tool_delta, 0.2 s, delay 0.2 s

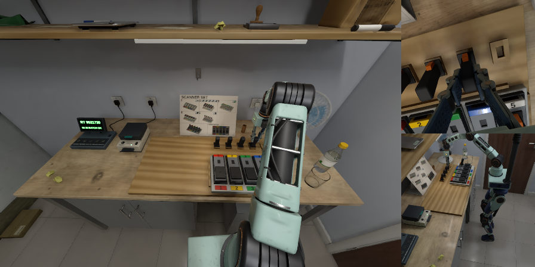R 350 595 614, 0 100 -1, 100 0 -2, 23. Base. Camera 703, 0 67 75, 100 0 0

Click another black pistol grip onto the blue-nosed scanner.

R450499456500500500490
